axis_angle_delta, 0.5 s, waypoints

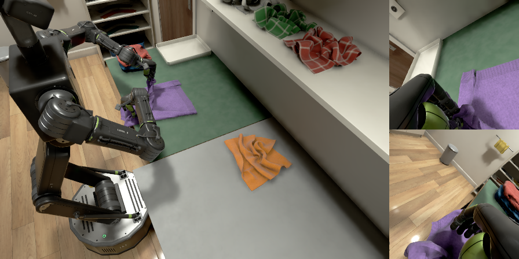R 276 128 842, -3 7 -100, -29 95 7, 51, tips 15 14 124, 21 80 125, 4 79 125, -13 80 121, -27 82 109. L 449 247 923, 4 2 -100, -90 -43 -4, 0, tips 14 -34 123, 17 -48 125, 4 -45 125, -13 -47 122, -28 -49 109. Base. Camera 181 -870 1803, 28 59 -76, 91 -42 0

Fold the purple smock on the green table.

right position: 1.6 -2.2 4.8; rotation: 0.18 0.03 -0.98 14.1; gripper: 5.1; thumb: 0.0 -0.1 0.0; index: 0.0 0.0 0.0; middle: 0.0 0.0 0.0; ring: 0.0 -0.1 0.0; little: -0.1 -0.1 0.0
left position: 0.0 0.0 0.0; thumb: 0.4 -2.3 -0.9; index: 0.2 1.3 -0.6; middle: 0.1 0.6 -0.3; ring: 0.0 0.0 0.0; little: 0.0 0.0 0.0
